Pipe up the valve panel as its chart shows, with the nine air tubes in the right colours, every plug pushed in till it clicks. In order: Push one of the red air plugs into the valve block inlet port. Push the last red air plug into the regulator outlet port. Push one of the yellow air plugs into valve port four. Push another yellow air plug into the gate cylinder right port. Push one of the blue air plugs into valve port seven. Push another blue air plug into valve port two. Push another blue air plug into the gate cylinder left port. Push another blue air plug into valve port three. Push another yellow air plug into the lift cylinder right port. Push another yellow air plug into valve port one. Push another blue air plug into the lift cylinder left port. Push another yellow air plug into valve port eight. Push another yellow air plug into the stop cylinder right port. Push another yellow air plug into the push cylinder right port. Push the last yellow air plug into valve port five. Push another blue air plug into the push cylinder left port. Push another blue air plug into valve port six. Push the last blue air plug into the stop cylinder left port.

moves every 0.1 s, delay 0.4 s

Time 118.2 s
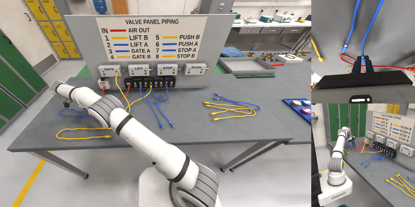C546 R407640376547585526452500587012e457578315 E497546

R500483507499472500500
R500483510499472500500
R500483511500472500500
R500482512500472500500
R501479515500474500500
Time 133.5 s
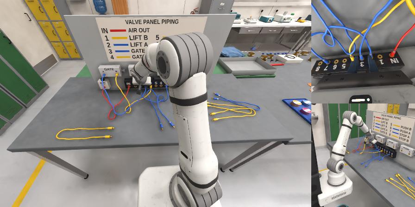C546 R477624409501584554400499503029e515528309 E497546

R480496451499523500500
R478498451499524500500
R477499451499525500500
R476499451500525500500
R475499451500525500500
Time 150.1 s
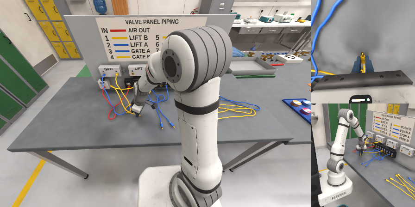C546 R471644363480598506469500405013e517523299 E497546

R483499490500525500500
R482500490500525500500
R482500490500526500500
R483500491500526500500
R483500491500526500500
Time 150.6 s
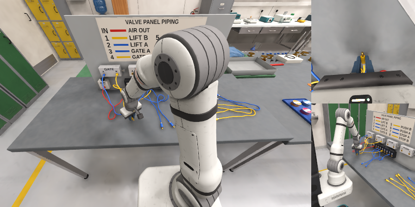C546 R461644356485598515426499433013e513523294 E497546

R482500491500526500500
R482500491500526500500
R481500491500526500500
R481501491500525500500
R480501492499525500500
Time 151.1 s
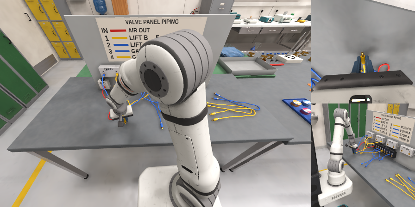C546 R452644350494598520404500474013e507524292 E497546

R480501492499526500500
R479501492500526500500
R477501491500525500500
R476501491500525500500
R474502491500525501500
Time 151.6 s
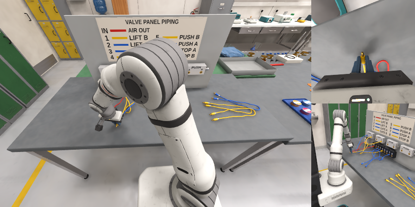C546 R442644346504598520402500520013e498527293 E497546

R471503491500525501500
R469504491500522500500
R469506492500515500500
R473507493500507500500
R480507495
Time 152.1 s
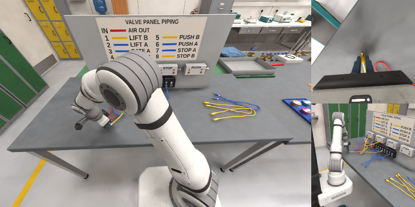C546 R429645341513598516422500562013e488533294 E497546

R488506497
R495503499
hold
hold
R500500500500501500500
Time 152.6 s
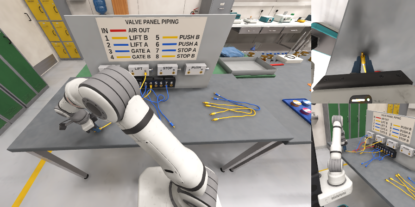C546 R415648337516598512438500579013e477541295 E497546

hold
hold
R500499500500500500516
hold
hold
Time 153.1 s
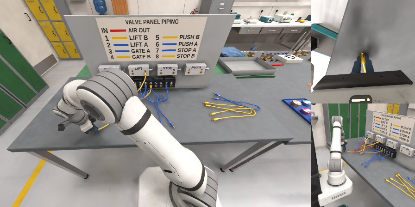C546 R413649337516598512439500579013e476542295 E497546

hold
hold
hold
R500498500501494499500
R500493501501485499500
R500490501502477498500
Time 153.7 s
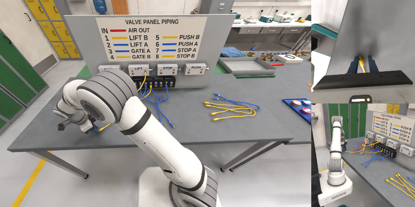C546 R413649337516598512439500579029e476542295 E497546

R500490502503474498500
R499493501503473498500
R499493502502472499500
R500493502502472499500
R500493502503473499500
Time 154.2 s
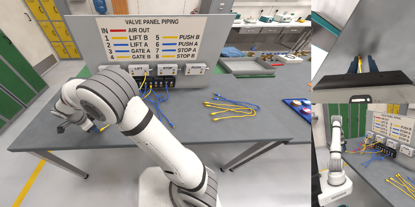C546 R413646337514597518422500562029e477540294 E497546

R500494501504473499500
R501495501504473499500
R501495502503473500500
R502497503503473500500
R503498503503473501500
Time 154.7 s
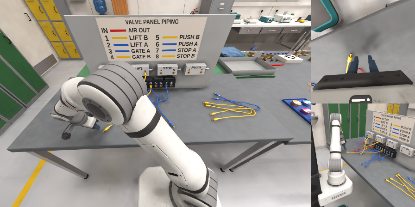C546 R413642338505596528401500516029e482536290 E497546

R503499502503472501500
R503498502503472501500
R503499502502473501500
R502499502502473502500
R502500502502473502500
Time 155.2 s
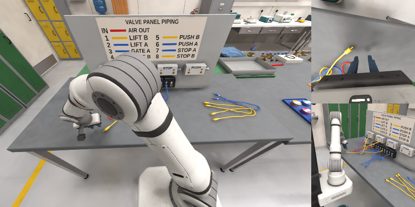C546 R414641339491594533404500471029e488531288 E497546

R502500501502474502500
R503500501502475502500
R502499501502476503500
R502500500501478503500
R502500500501478502500
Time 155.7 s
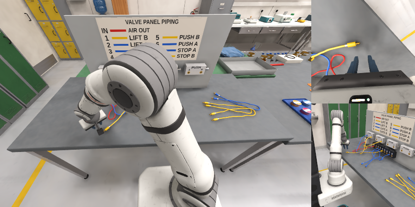C546 R415640340471592526434500425029e495528289 E497546

R502500500501478502500
R503500500501476502500
R504500500500474503500
R504499500500473503500
R504499500500472503500
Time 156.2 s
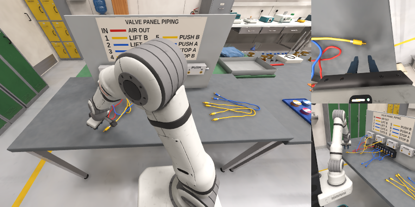C546 R416640341458590514469500405029e499527292 E497546

R505500500500472503500
R506500500499472503500
R507499500499472503500
R508500501498473503500
R507500501498480502500
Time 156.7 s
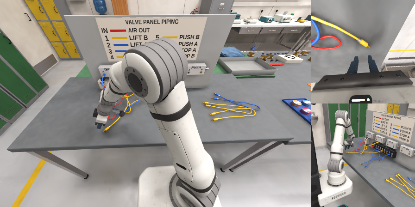C546 R418640341452588492517500401029e500528297 E497546

R504500501499490501500
hold
hold
hold
hold
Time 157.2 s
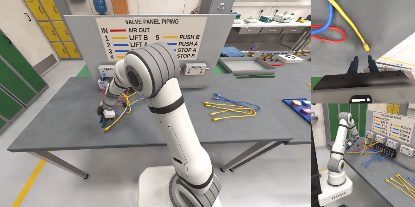C546 R422640341457585470557500418029e499532305 E497546

R504503499500493500500
R508506498500485500500
R510508498500482500500
R508509498501482500500
R506512499500487499500
R504514500500493499500
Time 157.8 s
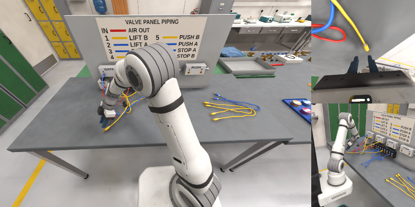C545 R423640341458585468560500420029e498533307 E497546

R503513500500497500500
R501509499
hold
hold
hold
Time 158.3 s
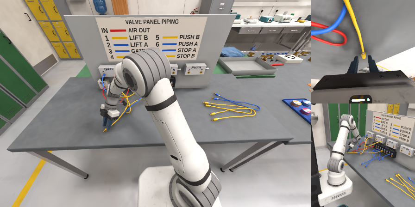C546 R427646340468585459579500438029e495537311 E497546

hold
hold
R500500500500500500471
hold
hold
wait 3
